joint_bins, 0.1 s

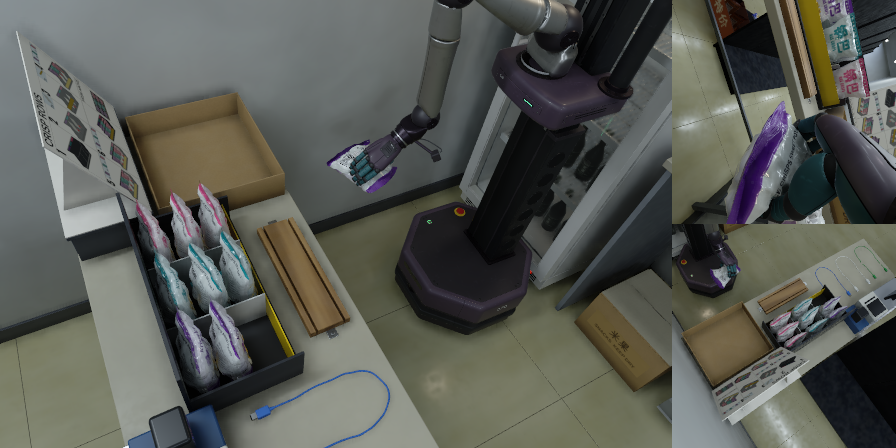R joints 8 68 3 112 -5 -49 -42, 539 -35 846, 30 -37 -88, 86 50 9, 68, tips 15 -1 124, 20 84 126, 4 81 125, -13 79 122, -27 78 109. Torso joints 828. Base. Camera 1128 844 1896, -32 -55 -77, -91 41 8

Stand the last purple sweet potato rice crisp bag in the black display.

128 128 128 128 128 128 128 141 128 128 128 128 128 128 128 128 128 128 128 128 128 128 128 134 128 128 128
